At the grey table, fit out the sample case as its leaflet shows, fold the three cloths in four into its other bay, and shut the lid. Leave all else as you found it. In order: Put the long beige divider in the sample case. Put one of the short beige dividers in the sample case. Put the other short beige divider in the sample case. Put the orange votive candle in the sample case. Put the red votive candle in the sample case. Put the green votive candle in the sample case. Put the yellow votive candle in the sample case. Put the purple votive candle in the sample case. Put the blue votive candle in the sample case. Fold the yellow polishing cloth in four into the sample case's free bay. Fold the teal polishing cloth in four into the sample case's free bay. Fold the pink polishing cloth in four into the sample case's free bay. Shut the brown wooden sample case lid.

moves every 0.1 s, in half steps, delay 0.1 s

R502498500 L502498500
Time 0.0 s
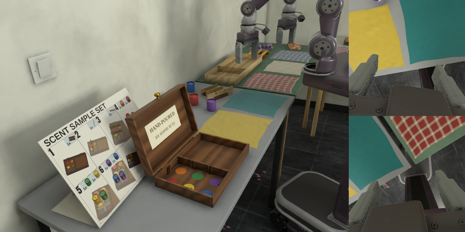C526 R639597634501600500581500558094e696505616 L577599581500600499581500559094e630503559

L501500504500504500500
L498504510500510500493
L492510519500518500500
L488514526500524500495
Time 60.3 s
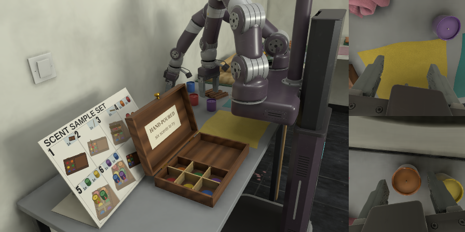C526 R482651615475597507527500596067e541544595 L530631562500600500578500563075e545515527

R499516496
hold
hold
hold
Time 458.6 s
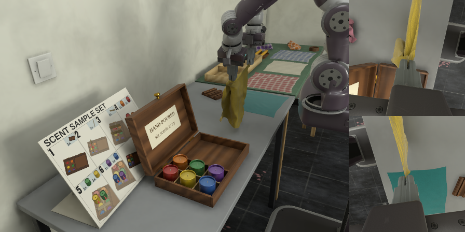C526 R576597558495599489414501552001e637505550 L549596512511594534585508449002e595502471

R490498508503498503500 L492498507494518509500
R490496510505500503500 L490498508493522513500
R489496512505500505500 L490496510493526513500
R490496510505500505500 L488496510493526515500
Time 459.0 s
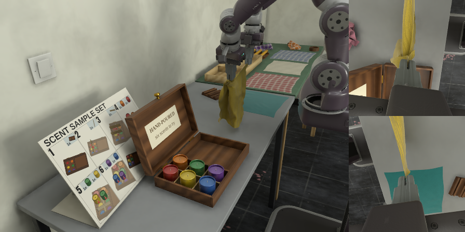C526 R574597559493599491414499551001e636505550 L547596514509595528578511438002e594502473

R487496512503500505500 L488496510493524515500
R487496512503500505500 L488496510495524515500
R487496512505500505500 L487496512497524516500
R490496510505500505500 L490496510497524516500
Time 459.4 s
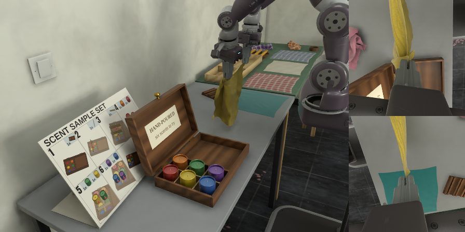C526 R570596562489599494414494551001e635505551 L544595516504597522562515423002e593503475

R490496510505500505500 L490496510497524516500
R490496510505500505500 L487496512497524516500
R487496512 L487496512497526514500
R487496514505500505500 L487496512497526514500
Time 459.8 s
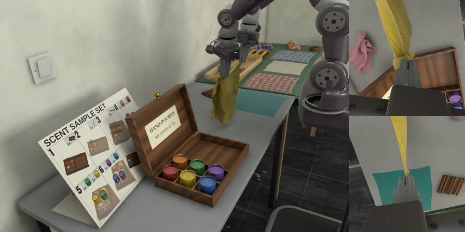C526 R567596564486599498414489551001e634506551 L541595519497598519545519413002e593503476

R487498514505502505500 L487498512497526514500
R487498514503502505500 L487498514495524513500
R486498515503500505500 L487498514494526511500
R486498515503500505500 L486498515492526510500
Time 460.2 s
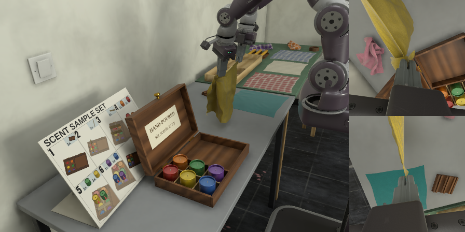C526 R564596568483599500415486551001e633506552 L537595522492598517527519406002e592504478

R486498515503500505500 L486498515492526510500
R486498517505500505500 L486498515492526510500
R486498517505500505500 L485498513494526511500
R486498515503500507500 L485498513494526511500
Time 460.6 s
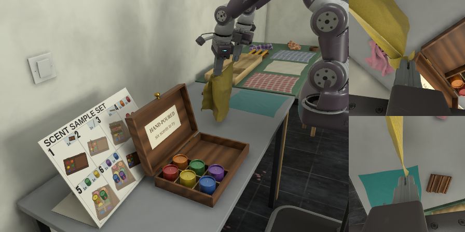C526 R561596571480598503416481550001e631507553 L534595525488598513507514401002e590505481

R484498515503500507500 L484498515493526513500
R484498515503500505500 L484498517495526513500
R486498515503500505500 L486498515496526511500
R489498514503500505500 L487498514496524511500
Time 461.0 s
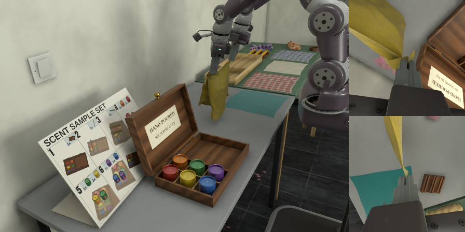C526 R557596574477597504416478550001e630508554 L531595528483598512489510401002e589506483

R489498512 L490498510498518510500
R492498509502500502500 L494498507498514508500
L497498503499508504500
hold
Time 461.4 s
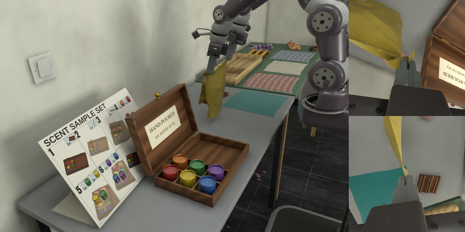C526 R555596577475597506417475550001e629508555 L528595531478597512473506404002e588506485

hold
hold
hold
hold
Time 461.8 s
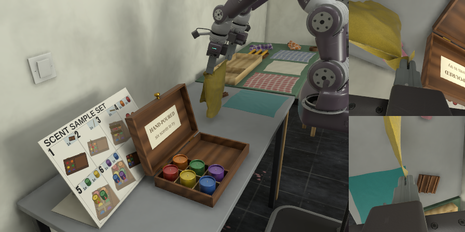C526 R555596577475597506417475550001e629508555 L528595531478597512473506404002e588506485

hold
hold
hold
hold
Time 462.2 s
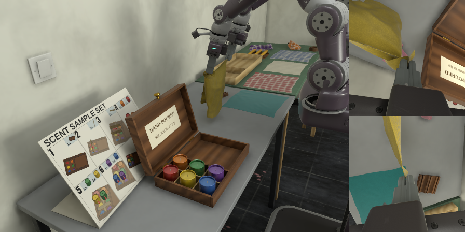C526 R555596577475597506417475550001e629508555 L528595531478597512473506404002e588506485

hold
hold
hold
hold
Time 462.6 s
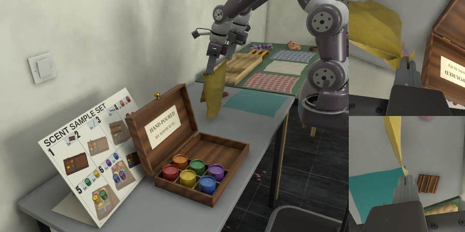C526 R555596577475597506417475550001e629508555 L528595531478597512473506404002e588506485

hold
hold
hold
hold
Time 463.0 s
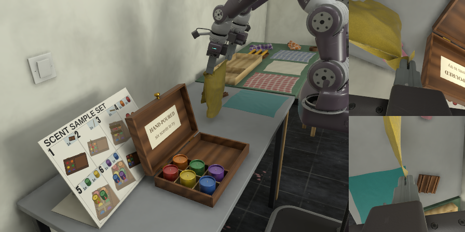C526 R555596577475597506417475550001e629508555 L528595531478597512473506404002e588506485

hold
hold
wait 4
R506498499500498500500 L509498498500494498500
R511498496 L515498495501484496500
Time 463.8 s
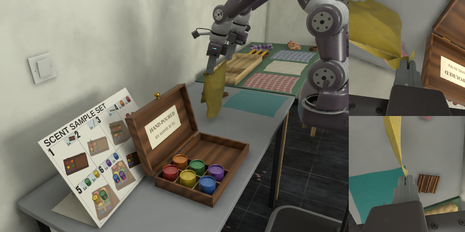C526 R555596577475597506417475550001e629508555 L528595531478597512473506404002e588506485

R517496496500496498500 L524498491499474496500
R522496494499496496500 L529498490499470494500
R524498495499496496500 L531498490502466492500
R524498495501494496500 L531498490502464492500
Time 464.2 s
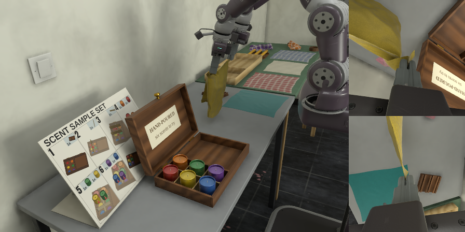C526 R558595576476597505415477548001e631508554 L532595530479597509489507401002e590506484

R522498492501494496500 L533498491502464492500
R522498492498496498500 L533498491502466492500
R524498493498496498500 L531498488504466493500
R524498495499494496500 L531496488504464493500
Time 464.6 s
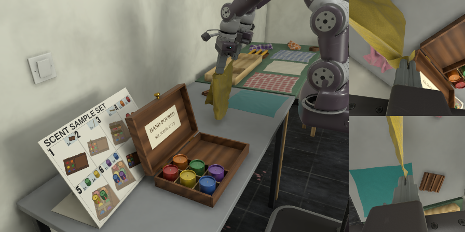C526 R562596575478598504413479545001e633507554 L538595528482598505516508402002e593505483

R522496494501494496500 L533496491504464493500
R522498494501496496500 L533498491503464495500
R524498495501496496500 L531500490505466495500
R524498495499494496500 L531498490506466493500
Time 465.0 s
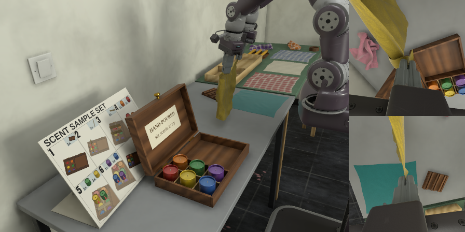C526 R567595574481598503411482541001e637505553 L545594526486599504544510411002e597503480

R524498493499494496500 L531498490506464493500
R524498493499496496500 L531498490505464495500
R524496495501496496500 L532498493505464495500
R524496495501496496500 L532496493505466495500
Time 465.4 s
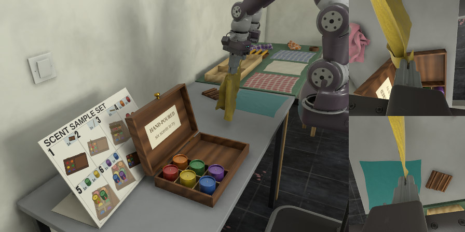C526 R571595573483599501409484539001e638505552 L551594524488599505563512423002e599502478

R524498493501496496500 L531496490505466497500
R524498493499496496500 L529498490503464497500
R524498491 L529498490501464496500
R524498491499498496500 L527498489501464496500
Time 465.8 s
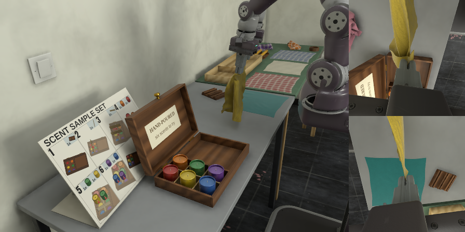C526 R576595572486599501407487536001e642503551 L558594522489599505583512445002e604501475

R527498489497500495500 L527498489499464496500
R527498489497500495500 L527498489499464496500
R526498491 L526498491499464494500
R527500489499500496500 L526498491499464494500
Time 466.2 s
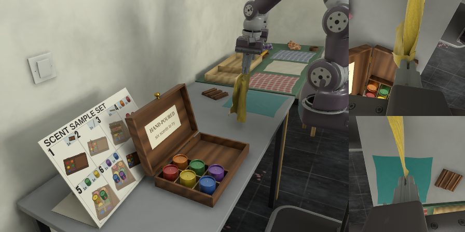C526 R581595570489599499407490536001e644503550 L562594521490599503593510466002e606501473

R527498489497500495500e507500497 L526498491499464494500e505492497
R525498489497500495500 L527498489499464496500
R525498489497500495500 L526500491499462496500
R527500489 L528500492499464494500
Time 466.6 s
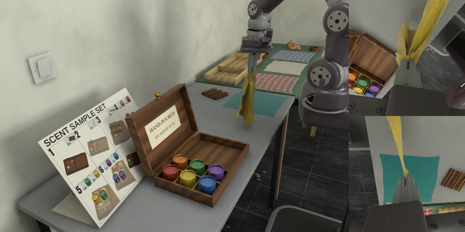C526 R586595568491600498407493536001e648502549 L568593519493600500599507492002e607499472

R527498489498498498500 L526498491501464494500
R527498489497498495500 L526498491501464494500
R525498489497500495500 L526498491501464496500
R524498491497500495500 L526498491501464496500
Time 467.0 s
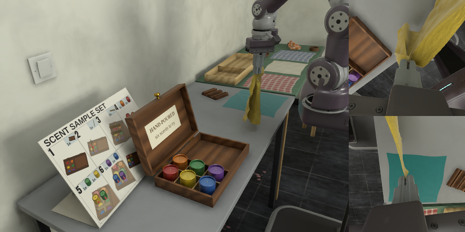C526 R591595566494600496406496535001e651501548 L573594517497600499598503518002e609499470

R524498491499500496500 L524498493501466494500
R520498492499500496500 L522500494501470494500
R516498493 L515498495503478497500
R511500494498500498500 L511498496502484498500
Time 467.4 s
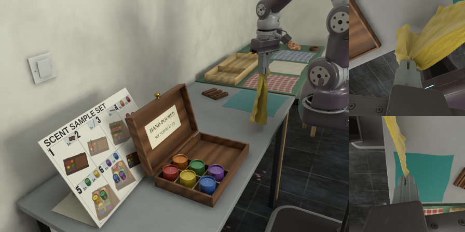C526 R596594564497600495407499536001e654501547 L578593516500600500591500542002e610499468

R507500497 L507498497
hold
L500500500500500500500
L500500500
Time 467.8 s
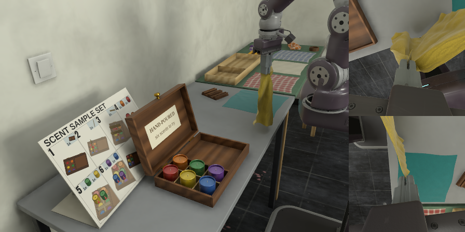C526 R598594564498600494407500536001e655501547 L580593516501600501588499548002e611499466

hold
hold
hold
L500498500
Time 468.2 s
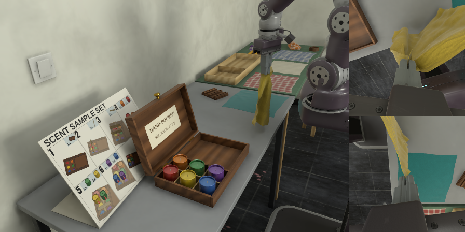C526 R598594564498600494407500536001e655501547 L580593516501600501588499548002e611499466

hold
hold
hold
hold
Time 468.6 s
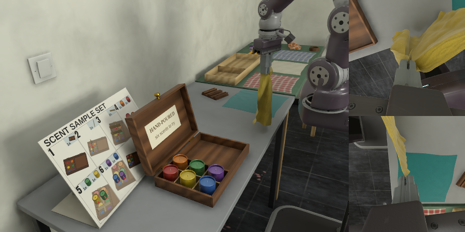C526 R598594564498600494407500536001e655501547 L580593516501600501588499548002e611499467

hold
hold
hold
hold
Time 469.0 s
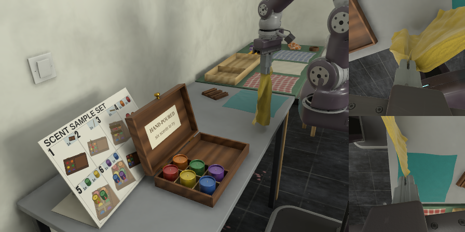C526 R598594564498600494407500536001e655501547 L580593516501600501588499548002e611499467

hold
hold
hold
hold
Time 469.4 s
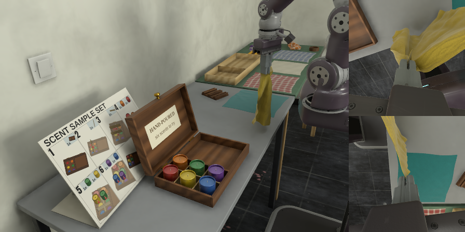C526 R598594564498600494407500536001e655501547 L580593516501600501588499548002e611499467

hold
hold
hold
hold
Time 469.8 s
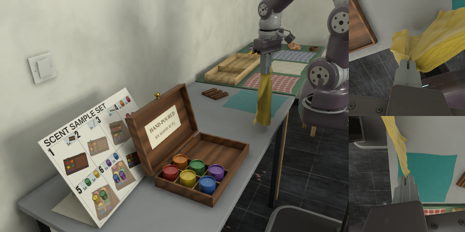C526 R598594564498600494407500536001e655501547 L580593516501600501588499548002e611499467

hold
hold
R502498498 L498500498500490500500
R505498497500502500500 L498502498500480500500
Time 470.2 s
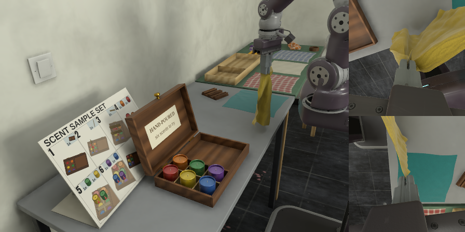C526 R598594564498600494407500536001e655501547 L580593516501600501587499549002e611499467

R505498495e504502499 L499502496500470500500e497492505
R505498495500502500500 L499502494500464500500
R505496497500502500500e500490500 L497504493500462500500e500498500
R505498497500504500500 L497504493500462500500
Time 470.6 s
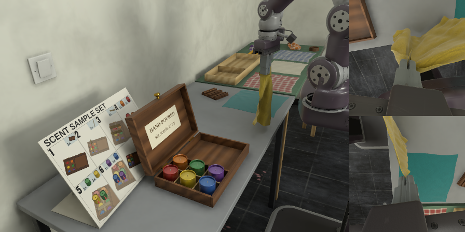C526 R599594563498600494407500537001e656500546 L579594515501600501574499567002e611498467

R505498495 L497502495500462500500
R505498495500502500500 L497504493500460500500
R507496495500502500500 L497504493500460500500
R507498495500504500500 L497502493500462500500
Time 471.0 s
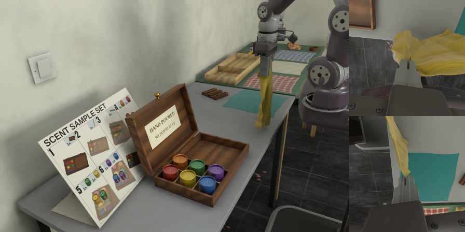C526 R599594562498600494408500539001e656500546 L578595514500600501555499583002e611498467

R505498495 L497502495500462500500
R505498497500502500500 L497504495500462500500
R505496497498502500500 L497504493500462500500
R505498497498504500500 L497504493500462500500
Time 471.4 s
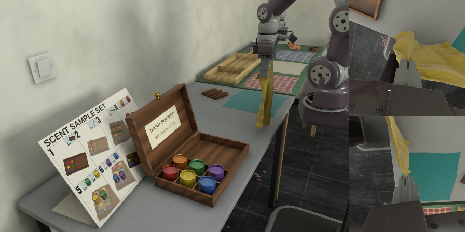C526 R601594561497600494409500541001e658500546 L578596513500600501526499596002e611498467

R505498495500504500500 L499504494500462500500
R505498495 L499504494500462500500
R505498495500502500500 L497502493500462500500
R506498493500504500500 L495502493500460500500
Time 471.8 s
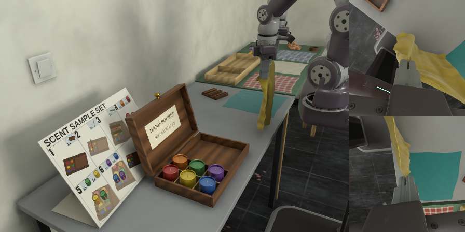C526 R602593561497600494410500543001e659500545 L577597511500600501499499600002e611498466

R506498493 L496504491500460500500
R506498493500504500500 L496506489500462500500
R506498493e504502499 L496504489500462500500e495492505
R504498493500504500500 L496504491500462500500
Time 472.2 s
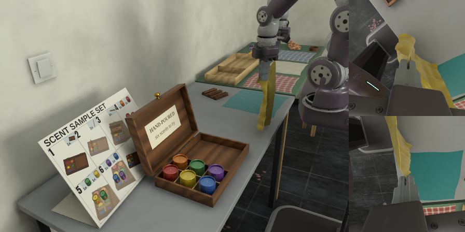C526 R602593559497600494411500545001e661499545 L576598510499600501474499596002e611498466

R503500495 L498504491500462500500
R506500493498504498500 L496504489500462500500
R506498491 L496504489500462500500
R506498493500504500500 L496504489500460500500
